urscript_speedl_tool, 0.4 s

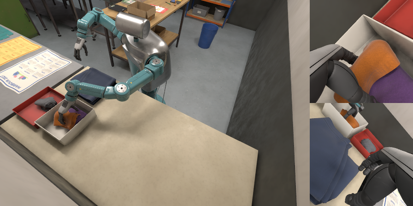R -513 713 987, -1 100 -3, -39 -3 -92, 60, tips 15 9 124, 21 85 125, 4 84 125. L -494 833 515, 0 100 0, 50 0 86, 96, tips 15 9 124, 21 -103 125, 4 -104 125. Base. Camera 1684, 6 79 61, 100 -7 0

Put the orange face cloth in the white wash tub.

speedl(in_tool([0.000, 0.000, 0.000, 0.00, 0.00, 0.00]), a=5) # right
rq_move(95) # right
set_thumb([0.000, 0.000, 0.000]) # right
set_index([0.000, 0.000, 0.000]) # right
set_middle([0.000, 0.000, 0.000]) # right
speedl(in_tool([0.000, -0.008, -0.037, 0.00, 0.00, 0.00]), a=5) # left
rq_move(0) # left
set_thumb([0.000, 0.000, 0.000]) # left
set_index([0.000, -0.003, -0.001]) # left
set_middle([0.000, 0.000, 0.000]) # left
set_base([0.000, 0.000, 0.000])
